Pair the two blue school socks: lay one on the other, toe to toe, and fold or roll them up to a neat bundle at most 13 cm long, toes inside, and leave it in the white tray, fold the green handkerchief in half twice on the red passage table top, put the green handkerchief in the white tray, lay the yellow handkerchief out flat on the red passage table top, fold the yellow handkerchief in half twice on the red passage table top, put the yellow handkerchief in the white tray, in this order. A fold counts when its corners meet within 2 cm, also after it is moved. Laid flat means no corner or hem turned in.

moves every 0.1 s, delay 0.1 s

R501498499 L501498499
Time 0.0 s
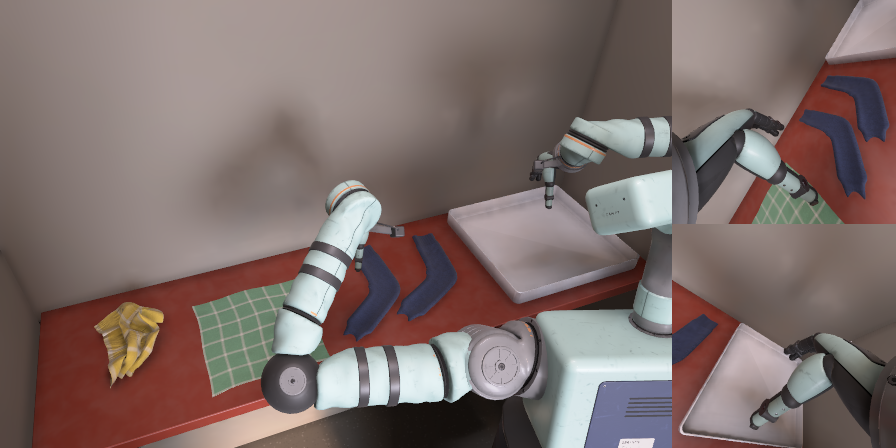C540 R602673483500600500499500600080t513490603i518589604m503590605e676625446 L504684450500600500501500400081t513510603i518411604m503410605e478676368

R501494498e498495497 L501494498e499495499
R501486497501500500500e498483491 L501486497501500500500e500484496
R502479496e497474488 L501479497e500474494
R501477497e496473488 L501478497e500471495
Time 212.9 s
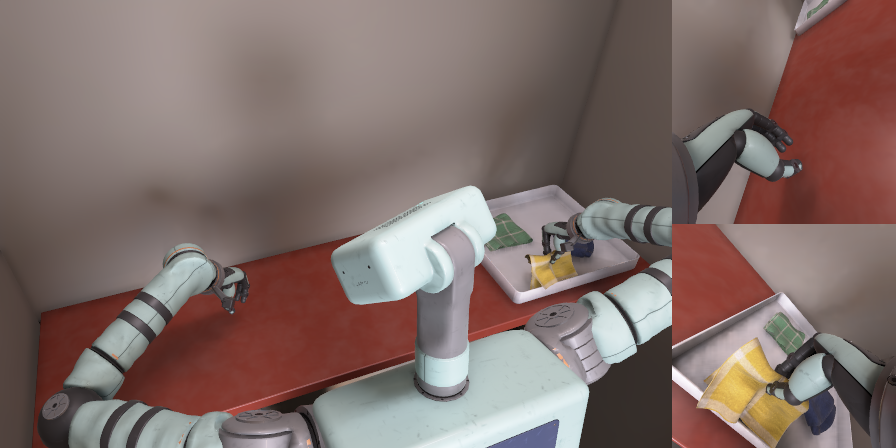C540 R616723486500600500465500594001t513523604i518536603m506537605e646643404 L442713441500600500459500409022t513478604i518444606m503444605e399682356

R492521519
R493520517
R494518515
R495514511
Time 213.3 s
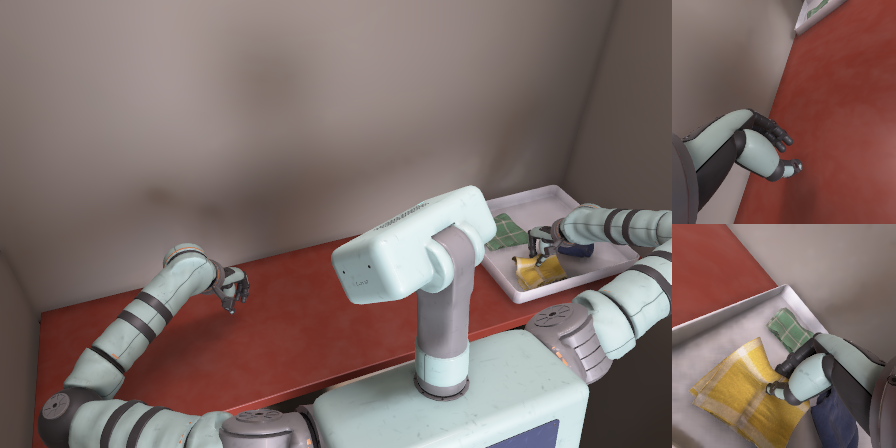C540 R613733495500600500464500593001t513523604i518536603m506537605e644650414 L442713441500600500459500409022t513478604i518444606m503444605e399682356

R496510508
R498505504
hold
hold
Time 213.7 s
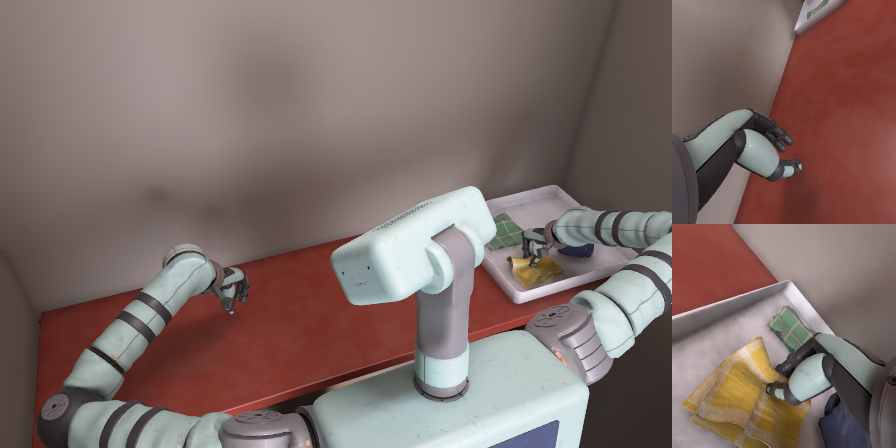C540 R612735497500600500465500594001t513523604i518536603m506537605e643653417 L442712440500600500459500409022t513478604i518444606m503444605e399682356

hold
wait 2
Rt501514496i499498499m498500499
Rt500499500i500516504m498515502
Rt500485501i500533503m498531501
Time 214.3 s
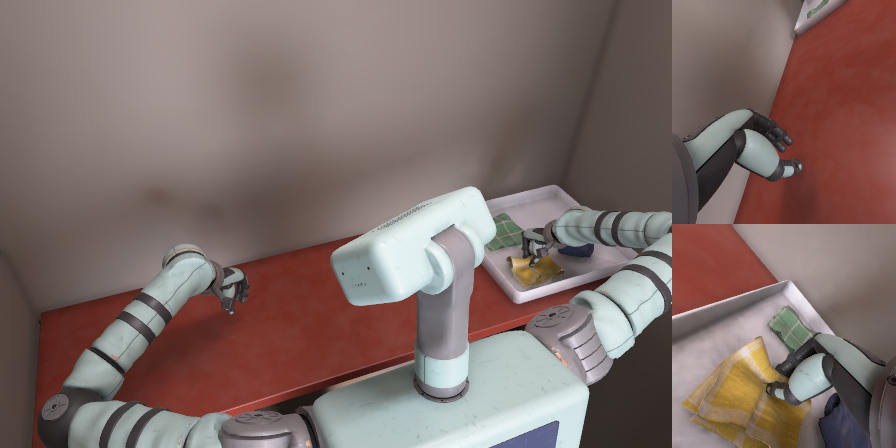C540 R611735497500600500465500594003t513525604i518540605m505541605e643653417 L442713441500600500459500409022t513478604i518444606m503444605e399682356

Rt500481501i500533501m499530501
Rt500479500i499527498m499525499
Rt500485498i499519496m499520496
Rt500489498i499507498m499516497
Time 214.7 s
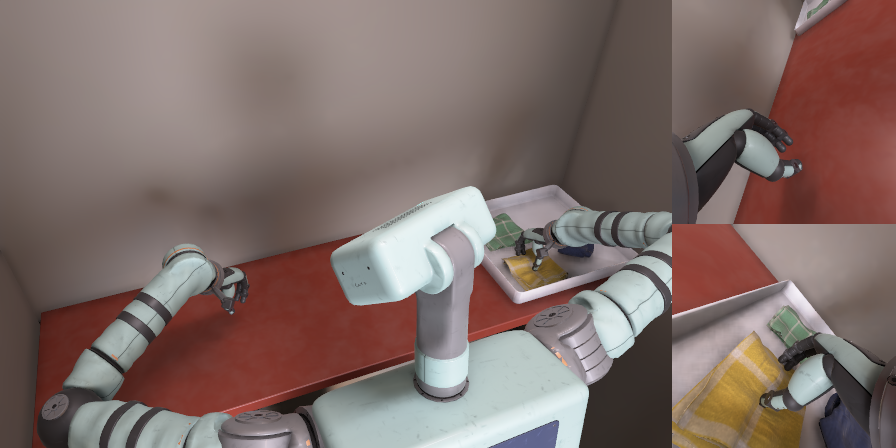C540 R611735497500600500465500594055t513505604i518574605m503572605e643653417 L442713441500600500459500409022t513478604i518444606m503444605e399682356

Ri500500501m500508499
Rt500497500i500496502m500497502
Rt501500500m500493502
Rt500502501m500493502
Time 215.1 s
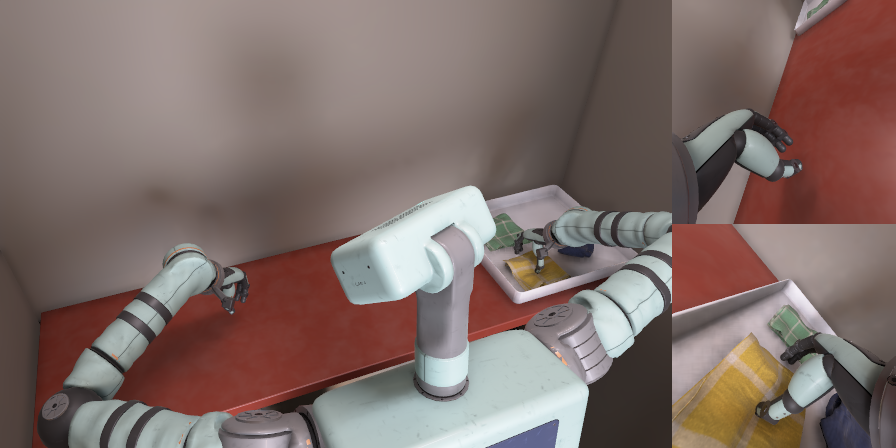C540 R611736497500600500465500594063t513499603i517574606m503577605e643653417 L442713441500600500459500409022t513478604i518444606m503444605e399682356

R500499498t500503501i500498500
R500491498t500504501
R500482498t501505501
R499471497
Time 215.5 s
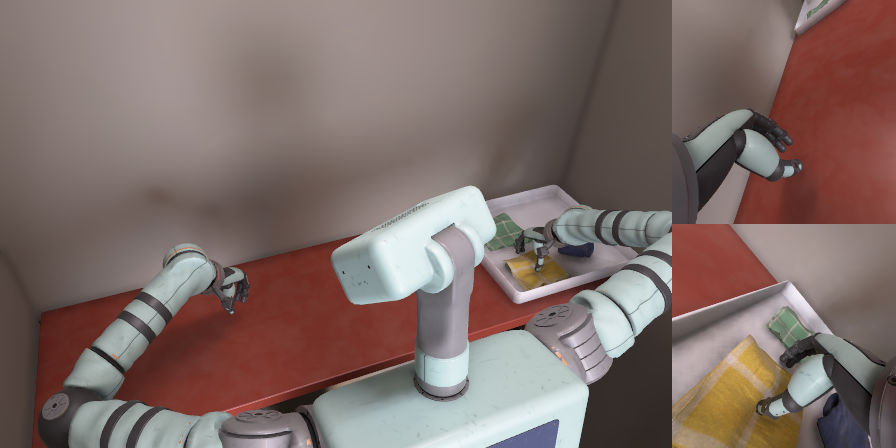C540 R612732497500600500465500594057t513503604i517572606m503573606e643651416 L442713441500600500459500409022t513478604i518444606m503444605e399682356

R498463495t500503500
R495459492
R492459489
R491465488
